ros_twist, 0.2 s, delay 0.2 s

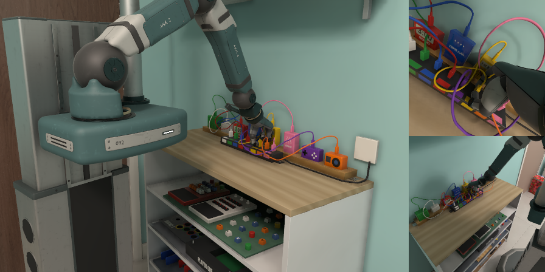R 71 633 32, -15 10 -98, 26 96 6, 4, tips 18 33 106, 18 60 109, 6 45 64. Base. Camera 743 -430 376, -65 73 -24, 75 67 1

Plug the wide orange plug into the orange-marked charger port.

twist: {linear: {x: 0.000, y: 0.002, z: -0.010}, angular: {x: 0.00, y: 0.00, z: 0.00}}
gripper: {position: 0.000}
thumb: {thumb_x: 0.000, thumb_y: 0.000, thumb_z: 0.000}
index: {index_x: 0.000, index_y: 0.000, index_z: 0.000}
middle: {middle_x: 0.000, middle_y: 0.000, middle_z: 0.000}
cmd_vel: {linear: {x: 0.000, y: 0.000}, angular: {z: 0.00}}
